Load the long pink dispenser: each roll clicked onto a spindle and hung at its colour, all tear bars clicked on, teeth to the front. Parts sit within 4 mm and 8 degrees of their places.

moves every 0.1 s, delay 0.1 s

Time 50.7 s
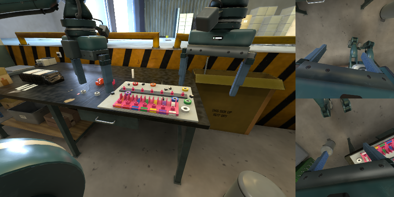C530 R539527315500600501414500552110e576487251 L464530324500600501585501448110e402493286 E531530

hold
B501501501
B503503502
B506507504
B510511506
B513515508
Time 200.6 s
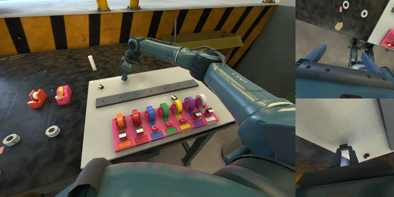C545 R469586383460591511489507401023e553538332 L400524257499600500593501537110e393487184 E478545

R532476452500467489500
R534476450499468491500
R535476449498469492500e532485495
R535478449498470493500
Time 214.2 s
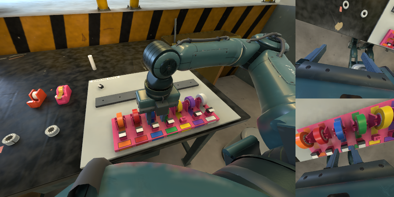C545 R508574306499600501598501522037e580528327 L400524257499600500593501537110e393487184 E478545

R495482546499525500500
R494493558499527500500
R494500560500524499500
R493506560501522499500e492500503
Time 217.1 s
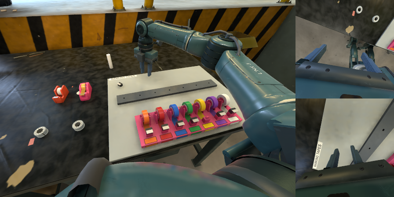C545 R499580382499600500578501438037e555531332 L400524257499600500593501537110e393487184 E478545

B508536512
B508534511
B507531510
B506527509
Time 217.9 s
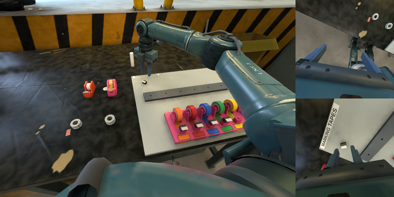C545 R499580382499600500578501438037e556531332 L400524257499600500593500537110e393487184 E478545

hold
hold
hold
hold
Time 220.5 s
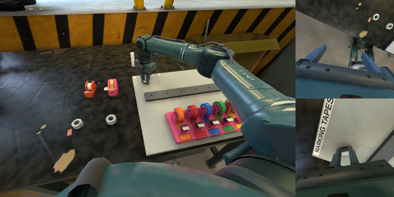C545 R498594382500600500577500436024e555538332 L400524257499600500593501537110e393487184 E478545

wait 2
R503495497500498500500
R509490493500495500500
R522483484500491501500
R534479475500488500500e550489494
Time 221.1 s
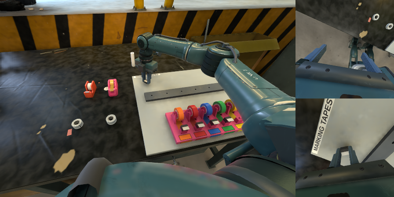C545 R502590379499600501581501441024e562537332 L400524257499600500593501537110e393487184 E478545

R544477468500487500500e558486488
R547477464499487500500
R550478462499488500500
R551477462499489500500
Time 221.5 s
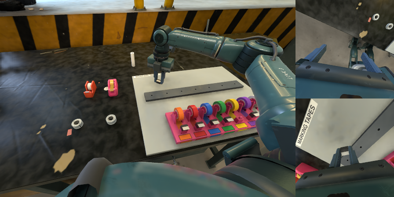C545 R521581365499600502590502457024e586532325 L400524257499600500593501537110e393487184 E478545

R552479462499489499500
R551480462499489499500
R552482461499489500500
R552483461499490500500
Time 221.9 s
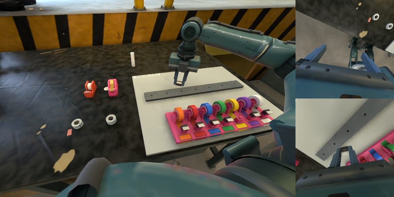C545 R542573349499600502596501472024e607532311 L400524257499600500593501537110e393487184 E478545

R553485461499490500500
R553487460499489499500
R553490460499489499500
R554493460499488500500
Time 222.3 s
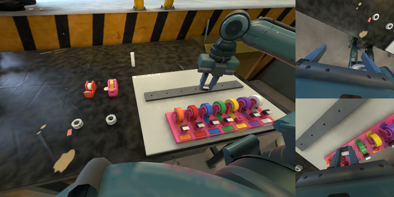C545 R565568333500600502599501487024e623533289 L400524257499600500593501537110e393487184 E478545

R553499461499487500500e524513434 Le500500499
R551507461499485500500e518513430
R544520466499484500500e510509434
R536529473499484499500e504503442
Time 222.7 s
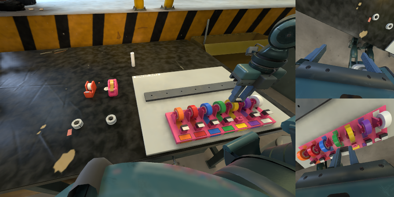C545 R585571317499600501600501507024e631538261 L400524257499600500593501537110e393487184 E478545

R521528485499488499500
R509521494500492500500
R502512499
hold
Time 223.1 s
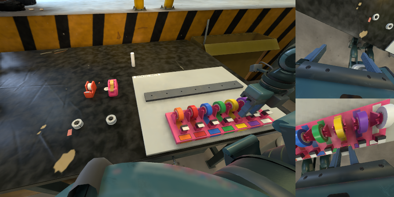C545 R591580313499600500598500520024e631538250 L400524257499600500593501537110e393487184 E478545

R500500500
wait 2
R500503501
R500506502
R500508502
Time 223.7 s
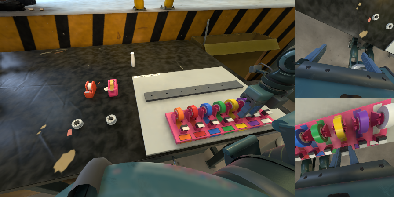C545 R591581313500600501598500520024e631538250 L400524257499600500593501537110e393487184 E478545

R500507501
R500508500
R500508500
R500509500
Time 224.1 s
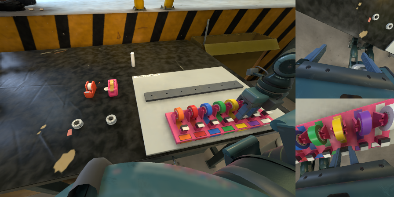C545 R591585314499600501598500520024e631538250 L400524257499600500593501537110e393487184 E478545

R500508500
R500508500
hold
R500506500
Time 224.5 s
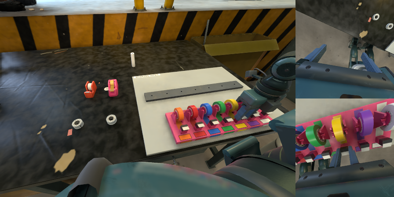C545 R591585314500600501598500520024e631537250 L400525257499600500593500537110e393487184 E478545

R500504500
R500503500
hold
hold
R500501500
R500499500
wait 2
R500499500500500500513
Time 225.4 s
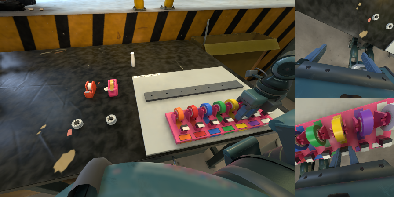C545 R591585314500600501598500519024e631537250 L400524257499600500593501537110e393487184 E478545

hold
hold
hold
R500499500
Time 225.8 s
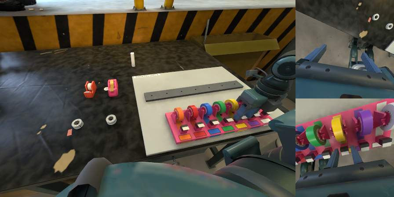C545 R591585314500600501598500519037e631537250 L400524257499600500593501537110e393487184 E478545

R500493500e500504501
R501483501e500504504
R506469505
R511457509e501490512
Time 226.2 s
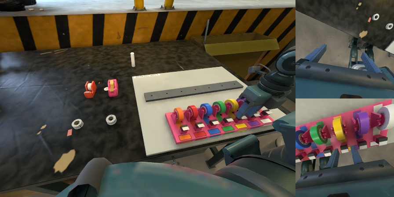C545 R592578315500600501598500519037e631538252 L400524257499600500593501537110e393487184 E478545

R516452513e500481513 Le501499500
R517455514e499477513
R514466512e499480510
R510479509e499485506
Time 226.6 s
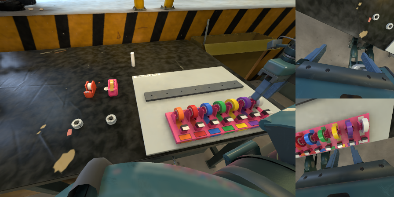C545 R598559320499600501598501520037e631530257 L400524257499600500593501537110e393487184 E478545

R506491504
hold
hold
hold
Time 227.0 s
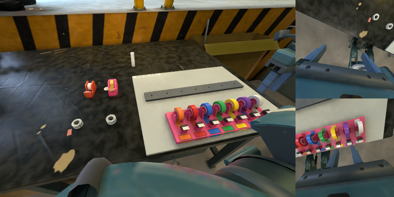C545 R600557321499600501598500520037e631528257 L400524257499600500593501537110e393487184 E478545

hold
hold
hold
hold
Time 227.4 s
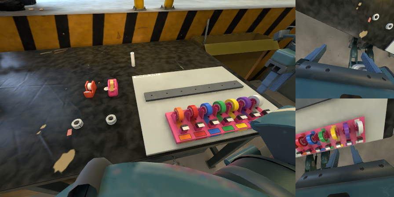C545 R600557321500600501598500520037e631528257 L400524257499600500593501537110e393487184 E478545

hold
hold
hold
hold
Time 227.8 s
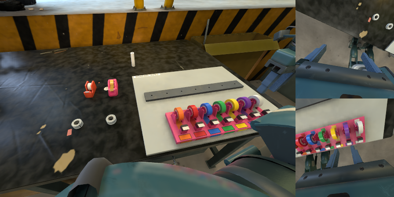C545 R600557321500600501598500520037e631528257 L400524257499600500593501537110e393487184 E478545

done
